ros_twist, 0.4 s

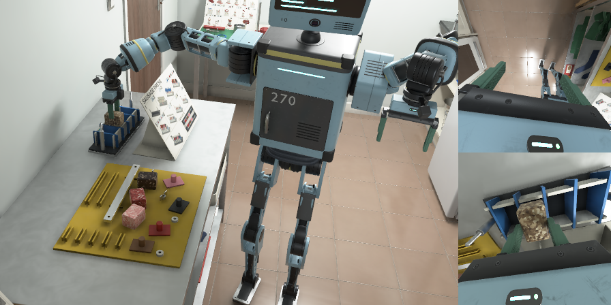R 86 -782 134, 0 -1 -100, -99 -12 0, 50. L 479 354 506, 0 0 -100, 0 -100 0, 110. Base. Camera 1676 225 1130, -81 -24 -54, -33 94 7

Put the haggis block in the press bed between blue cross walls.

right_twist: {linear: {x: -0.002, y: 0.000, z: -0.071}, angular: {x: 0.00, y: 0.00, z: 0.00}}
right_gripper: {position: 0.046}
left_twist: {linear: {x: 0.000, y: 0.000, z: 0.000}, angular: {x: 0.00, y: 0.00, z: 0.00}}
left_gripper: {position: 0.110}
cmd_vel: {linear: {x: 0.000, y: 0.000}, angular: {z: 0.000}}
